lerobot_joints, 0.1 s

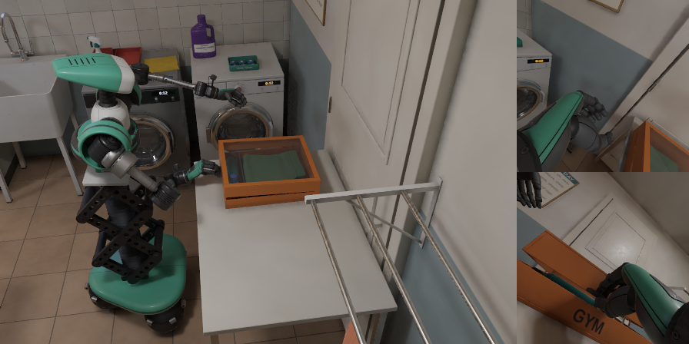R joints 53 19 -113 96 -60 -100 113, 447 23 75, 93 4 -37, 37 2 93, 5, tips 15 37 124, 21 57 126, 4 57 127, -13 56 123, -27 51 108. L joints 38 81 -44 109 23 -32 135, 598 365 230, 68 -54 -49, -62 -79 1, 31, tips 15 -24 124, 21 -70 126, 4 -70 126, -12 -70 121, -27 -72 109. Torso joints 286. Base. Camera 479 -1726 1418, 7 78 -62, 99 -10 -1
{"right_j1.pos": 53.2, "right_j2.pos": 19.0, "right_j3.pos": -112.5, "right_j4.pos": 95.7, "right_j5.pos": -60.4, "right_j6.pos": -99.5, "right_j7.pos": 113.1, "right_grip.pos": 5, "right_thumb_x.pos": 15.4, "right_thumb_y.pos": 37.2, "right_thumb_z.pos": 124.1, "right_index_x.pos": 20.8, "right_index_y.pos": 56.7, "right_index_z.pos": 126.0, "right_middle_x.pos": 3.8, "right_middle_y.pos": 57.0, "right_middle_z.pos": 126.9, "right_ring_x.pos": -12.8, "right_ring_y.pos": 55.9, "right_ring_z.pos": 122.6, "right_little_x.pos": -27.4, "right_little_y.pos": 51.2, "right_little_z.pos": 108.5, "left_j1.pos": 37.5, "left_j2.pos": 80.6, "left_j3.pos": -43.6, "left_j4.pos": 109.0, "left_j5.pos": 23.2, "left_j6.pos": -31.6, "left_j7.pos": 135.0, "left_grip.pos": 32, "left_thumb_x.pos": 14.6, "left_thumb_y.pos": -24.1, "left_thumb_z.pos": 124.3, "left_index_x.pos": 21.2, "left_index_y.pos": -70.0, "left_index_z.pos": 125.7, "left_middle_x.pos": 4.4, "left_middle_y.pos": -70.2, "left_middle_z.pos": 125.5, "left_ring_x.pos": -12.1, "left_ring_y.pos": -70.4, "left_ring_z.pos": 121.4, "left_little_x.pos": -27.4, "left_little_y.pos": -72.5, "left_little_z.pos": 109.1, "t1.pos": 285.8, "forward.pos": 0.0, "left.pos": 0.0, "turn_left.pos": 0.0}

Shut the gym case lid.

{"right_j1.pos": 53.1, "right_j2.pos": 19.2, "right_j3.pos": -112.4, "right_j4.pos": 96.2, "right_j5.pos": -59.9, "right_j6.pos": -99.4, "right_j7.pos": 112.9, "right_grip.pos": 0, "right_thumb_x.pos": 17.4, "right_thumb_y.pos": 57.7, "right_thumb_z.pos": 115.8, "right_index_x.pos": 20.4, "right_index_y.pos": 45.2, "right_index_z.pos": 121.5, "right_middle_x.pos": 4.0, "right_middle_y.pos": 48.5, "right_middle_z.pos": 123.9, "right_ring_x.pos": -12.7, "right_ring_y.pos": 52.4, "right_ring_z.pos": 120.9, "right_little_x.pos": -27.5, "right_little_y.pos": 51.3, "right_little_z.pos": 108.5, "left_j1.pos": 37.5, "left_j2.pos": 80.7, "left_j3.pos": -43.5, "left_j4.pos": 109.1, "left_j5.pos": 23.2, "left_j6.pos": -31.6, "left_j7.pos": 135.1, "left_grip.pos": 32, "left_thumb_x.pos": 14.7, "left_thumb_y.pos": -24.2, "left_thumb_z.pos": 124.3, "left_index_x.pos": 21.2, "left_index_y.pos": -69.9, "left_index_z.pos": 125.7, "left_middle_x.pos": 4.4, "left_middle_y.pos": -70.3, "left_middle_z.pos": 125.6, "left_ring_x.pos": -12.1, "left_ring_y.pos": -69.7, "left_ring_z.pos": 121.4, "left_little_x.pos": -28.0, "left_little_y.pos": -72.5, "left_little_z.pos": 109.1, "t1.pos": 285.7, "forward.pos": -0.2, "left.pos": 0.0, "turn_left.pos": 0.0}
